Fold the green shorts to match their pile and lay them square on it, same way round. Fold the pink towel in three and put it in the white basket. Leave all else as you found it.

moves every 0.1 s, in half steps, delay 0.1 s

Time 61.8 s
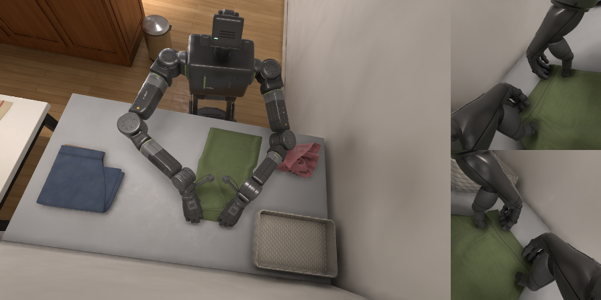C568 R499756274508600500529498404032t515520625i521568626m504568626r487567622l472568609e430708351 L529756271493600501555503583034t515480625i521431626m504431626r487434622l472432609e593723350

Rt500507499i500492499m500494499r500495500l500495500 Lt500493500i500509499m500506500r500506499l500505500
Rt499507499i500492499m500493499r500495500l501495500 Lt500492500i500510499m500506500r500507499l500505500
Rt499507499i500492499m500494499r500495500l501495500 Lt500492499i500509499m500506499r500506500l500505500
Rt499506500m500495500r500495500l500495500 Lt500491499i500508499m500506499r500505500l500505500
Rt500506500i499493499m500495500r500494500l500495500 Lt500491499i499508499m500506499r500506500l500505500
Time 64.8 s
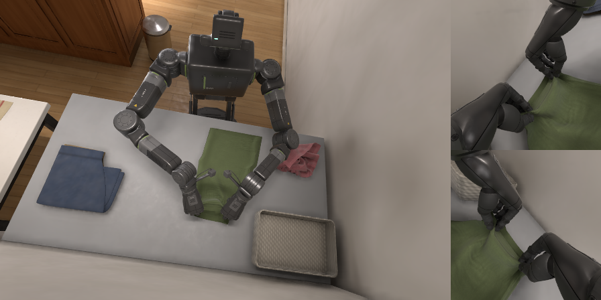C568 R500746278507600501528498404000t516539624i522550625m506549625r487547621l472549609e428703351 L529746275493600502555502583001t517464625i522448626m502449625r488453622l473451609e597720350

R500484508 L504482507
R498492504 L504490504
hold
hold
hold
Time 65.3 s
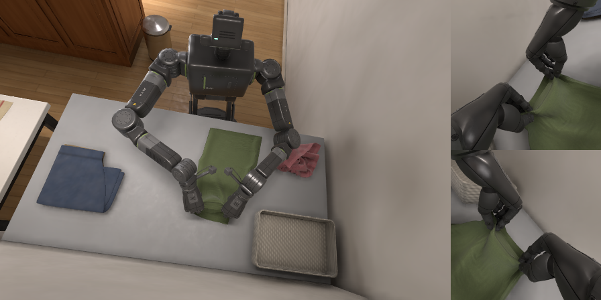C568 R500743279507600501528499404000t516539624i522550625m506549625r487547621l472549609e427702352 L529744276493600502555502583001t517464625i522448626m502449625r488453622l473451609e597719350

R499502501 L504502502500498500500
R499510501 L503508500
R499520501500502500500 L504518499501496499500
R497526500500504500500 L504524499501496499500
R497528500501504501500 L504526499503496500500
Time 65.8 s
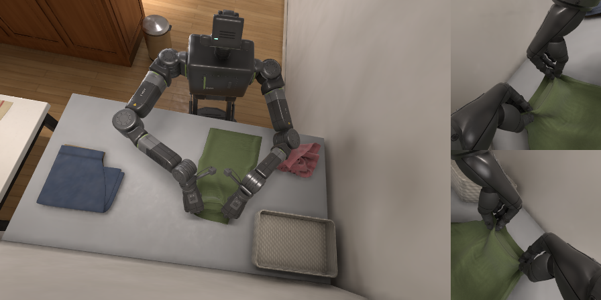C568 R500747279508600501527499404000t516539624i522550625m506549625r487547621l472549609e427703352 L529747276493600502554502584001t517464625i522448626m502449625r488453622l473451609e597721351

R497528500501504501500 L503526497503496500500
R497526500 L504526496501494499500
R496528501500504500500 L504528499
R496524501 L504522499501496499500
R496518501 L504514499
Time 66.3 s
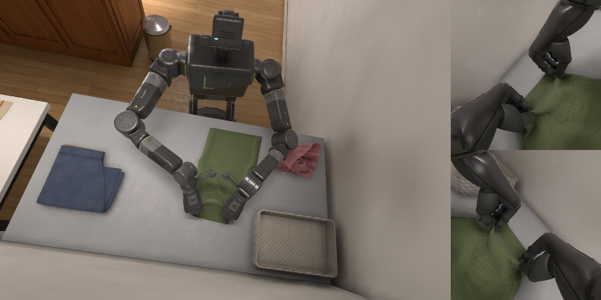C568 R500753278507600501525499403000t516539624i522550625m506549625r487547621l472549609e428706352 L529753275493600504551501586000t517464625i522448626m502449625r488453622l473451609e596723351

L504506499
R499504501
hold
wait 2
R497500500501502501500t504532483i497481491m499492495r500504501l499503501 L506498497t503464482i497521490m502507496r499496501l498497501
R496500496t501508496i499503500m498510501r499517503l496515503 L506498495500496500500t500488495i499499499m501490500r499485502l496485503
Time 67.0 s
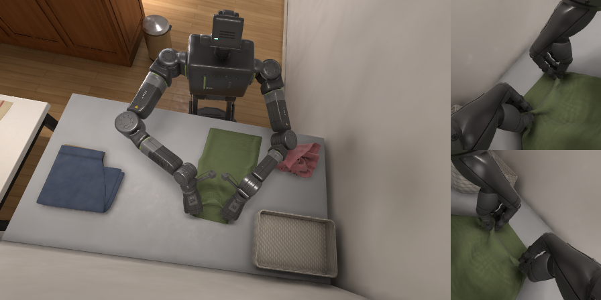C568 R499755278508600501524499403000t516539624i522550625m506549625r487547621l472549609e428707352 L529755275493600504551500586001t517464625i522448626m502449625r488453622l473451609e595724351

R495502494500502500500t499477501i500529502m499529502r499534502l498533502 L506498492t498520501i500474501m501473501r499469502l498467502
R496502496500502500500t499465501i500535500m498533501r500535499l503529500 L505498493t498533500i499468499m501472500r499464499l501467499
R497500497501502499500t499465501i499527499m499525499r501523498l504522497 L502498493500498500500t499536500i499473498m501480500r501476498l503480498
R499498496501502499500t500482499i499520496m499522497r502512497l502512497 L500498494t500518499i499479496m501486499r501488498l502489497
R497498494500502500500t500493499i499509498m499517497r501505499l501507498 L500498494500498500500t500505499i500493499r501496499l502494498
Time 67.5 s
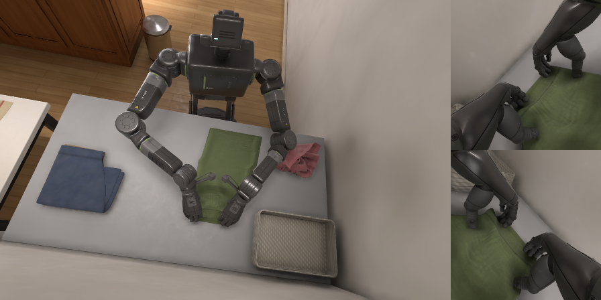C568 R498755277508600502522500402061t515507625i521584626m504583626r487587622l472586610e429707351 L530755273493600504549500587063t515494625i521415626m504418626r487414622l471414610e595724351

R500498494500502500500t500499500i500502500m500507499r500502500 L499496496499498499500t500499500i500499500
R499498496500502500500m500497501 L499496496i500503501m500499500
R499498496500502500500t500501500m500494501r500499500 L500496497500498500500l500499500
R499498496500502500500t500502500m500499501r500498500l500499500 L502498496
R499498496500504500500t500507500i500497500m500500501r500496500l500497500 L500498494500496500500
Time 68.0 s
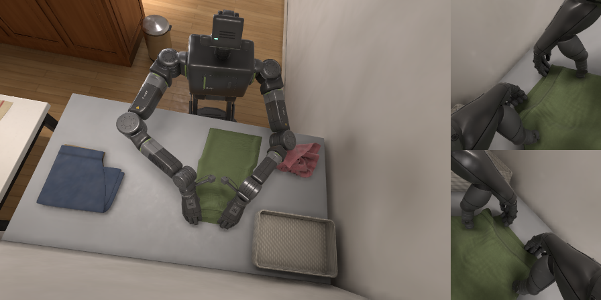C568 R498755275508600502520500402069t515505624i521589626m504590625r487589622l473590609e430707351 L530755271493600504547500588069t515495624i521411625m504411626r487411622l473409609e593723350

R499498496t501512500i500494500m500499500r500496500l500497500 L500498494
R497498494m500497500r500497500 L500498494500498500500
R497498494500502500500t500505500i500496500m500496500r500496500l500497500 L502498496500498500500
R499498496i500497500m500496500r500495500l500495500 L500498494
R499498496500502500500m500496500r500495500l500495500 L499498496500498500500
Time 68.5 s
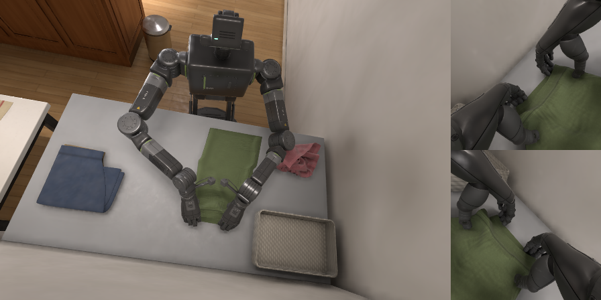C568 R498756273508600502518501402054t516516624i521583626m504587625r487583622l473585609e431707351 L530755269493600504545500589069t515495624i521411625m504412626r487411622l473409609e592722350

R497498497500502500500i500498500r500496500l499496500 L499498496
R496498496m500498500r500497500 L500498494500498500500
R497498494500502500500r500497500l500498500 L500498494
R499498496500502500500i500499500m500499500 L500496494500498500500
R499498496500504500500 L502496496
